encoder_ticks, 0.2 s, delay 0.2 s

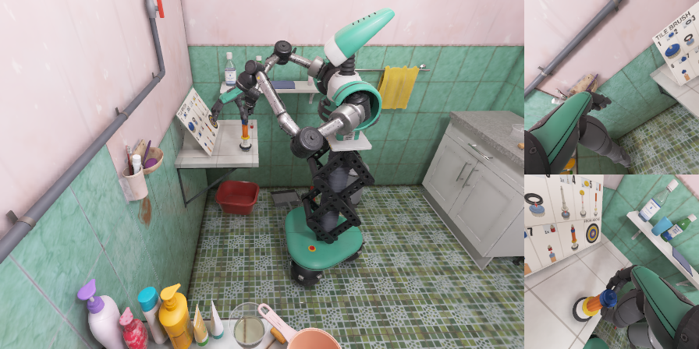R joints 116 24 -123 99 85 -94 145, 492 -157 1006, 3 0 -100, 25 -97 0, 34, tips 16 23 124, 24 72 125, 6 72 125, -10 43 56, -22 42 51. L joints 74 41 -38 102 53 -103 38, 538 204 1195, 0 0 -100, -100 0 0, 96, tips 15 12 123, 21 -106 124, 4 -106 125, -13 -107 122, -28 -104 102. Torso joints 315. Base. Camera 435 1240 1660, -2 -81 -59, -100 2 1
3371,2324,644,3169,3014,979,3694,34,16,23,124,24,72,125,6,72,125,-10,43,56,-22,42,51,2891,2515,1611,3214,2649,872,2481,96,15,12,123,21,-106,124,4,-106,125,-13,-107,122,-28,-104,102,315,0,0,2048

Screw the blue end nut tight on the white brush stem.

3422,2558,613,3403,2718,1275,3208,50,15,14,124,24,80,125,6,80,125,-10,40,64,-21,40,58,2892,2515,1610,3214,2648,871,2482,96,15,12,123,21,-106,124,4,-106,125,-13,-107,122,-28,-104,102,315,0,0,2048
